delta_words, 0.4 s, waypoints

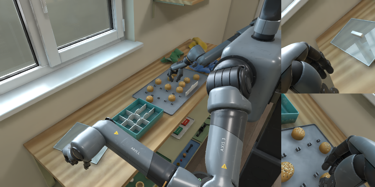R 208 690 1093, -4 100 -3, -97 -3 26, 14, tips 17 32 123, 25 62 125, 6 62 124, -13 40 67. L -222 633 446, 0 100 0, 77 0 -64, 29, tips 17 -24 123, 26 -70 125, 6 -70 124, -13 -40 67. Base. Camera 801, -1 59 81, 100 1 0

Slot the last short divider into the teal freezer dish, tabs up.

R right 121 down 18 away 24 tipaway 1 cw 23 tipright 3 close 1t500500500i500500500m500500500r500500499 L right 0 tipaway 0 open 1t500500500i500500499m500500500r500500500 B500500500
